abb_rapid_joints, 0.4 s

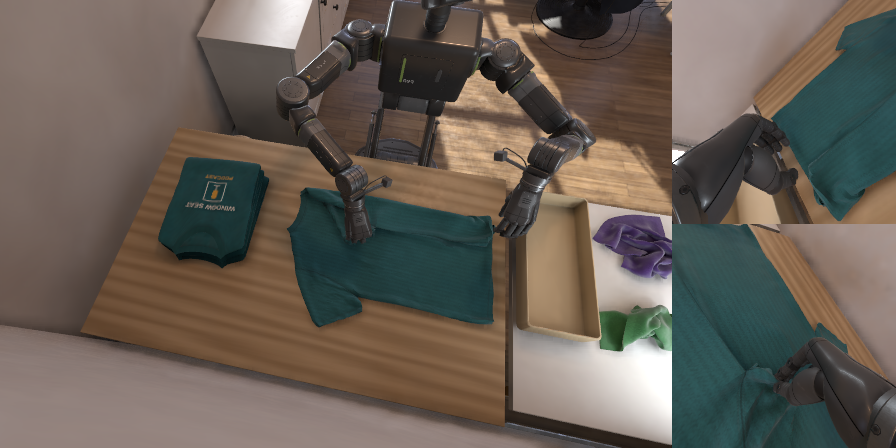R joints 100 30 -101 81 80 -54 30, 614 -102 43, -11 -5 -99, 89 44 -12, 0, tips 15 38 125, 22 49 125, 8 49 126, -12 47 121, -28 49 110. L joints 74 51 -41 103 62 -92 29, 552 283 172, -3 1 -100, -99 14 3, 36, tips 15 -22 124, 21 -72 126, 4 -72 125, -12 -73 122, -27 -75 109. Torso joints 209. Base. Camera 1037 -83 1070, -39 -9 -92, -21 98 -1
T_ROB_R: MoveAbsJ [100.4,29.9,-101.1,80.8,79.5,-53.9,29.7], vmax, fine, tool0;
T_ROB_R: g_MoveTo 0.0;
T_ROB_R: Set_thumb [15.4,37.9,125.0];
T_ROB_R: Set_index [21.8,49.4,125.4];
T_ROB_R: Set_middle [8.0,49.2,125.8];
T_ROB_R: Set_ring [-12.4,47.0,121.4];
T_ROB_R: Set_little [-27.7,48.9,109.6];
T_ROB_L: MoveAbsJ [74.1,51.0,-40.9,102.5,61.5,-92.1,28.6], vmax, fine, tool0;
T_ROB_L: g_MoveTo 35.6;
T_ROB_L: Set_thumb [15.0,-21.6,124.2];
T_ROB_L: Set_index [21.1,-72.4,125.6];
T_ROB_L: Set_middle [3.6,-71.9,125.3];
T_ROB_L: Set_ring [-12.1,-73.0,121.7];
T_ROB_L: Set_little [-27.4,-75.3,109.0];
Set_torso [209.1];
Set_base [0.0,0.0,0.0];

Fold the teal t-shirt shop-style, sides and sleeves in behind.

T_ROB_R: MoveAbsJ [99.6,28.9,-101.1,78.1,81.7,-55.8,27.5], vmax, fine, tool0;
T_ROB_R: g_MoveTo 0.5;
T_ROB_R: Set_thumb [20.2,76.5,104.2];
T_ROB_R: Set_index [18.6,26.9,114.0];
T_ROB_R: Set_middle [4.8,38.0,119.2];
T_ROB_R: Set_ring [-12.4,46.9,121.4];
T_ROB_R: Set_little [-27.6,48.9,109.6];
T_ROB_L: g_MoveTo 36.0;
T_ROB_L: Set_thumb [14.9,-21.6,124.2];
T_ROB_L: Set_ring [-12.1,-72.9,121.7];
T_ROB_L: Set_little [-27.6,-74.9,109.0];
